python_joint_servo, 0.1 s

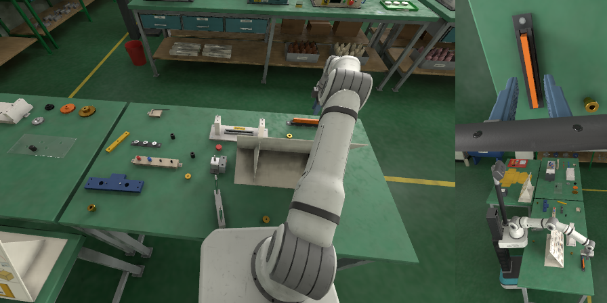R joints 25 64 51 0 65 -103, 720 -303 109, 0 0 -100, -98 20 0, 30. Torso joints 591. Base. Head -2 53. Camera -3 147 764, 60 -2 -80, -4 -100 0
arm.servo_j([0.430, 1.112, 0.896, -0.002, 1.135, -1.795])
arm.gripper.move(0.030)
torso.move(0.591)
base.move(0.000, 0.000, 0.000)
head.move(-0.036, 0.932)

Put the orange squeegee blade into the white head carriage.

arm.servo_j([0.427, 1.140, 0.884, -0.002, 1.119, -1.828])
head.move(-0.034, 0.932)
